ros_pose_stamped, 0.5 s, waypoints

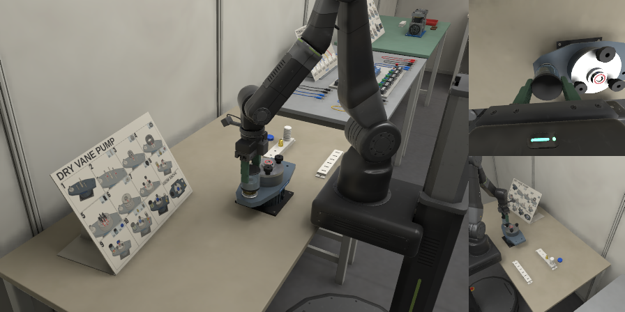R 349 159 152, 0 0 -100, 0 -100 0, 56. Base. Camera -133 1116 799, 43 -76 -48, -87 -50 1
pose: {position: {x: 0.3494, y: 0.1593, z: 0.1525}, orientation: {x: 1.000, y: -0.001, z: -0.001, w: 0.001}}
gripper: {position: 0.0560}
base: {forward: 0.0000, left: 0.0000, turn_left: 0.000}

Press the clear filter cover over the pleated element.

pose: {position: {x: 0.3491, y: 0.1591, z: 0.1392}, orientation: {x: 1.000, y: -0.001, z: -0.001, w: 0.001}}
gripper: {position: 0.0449}
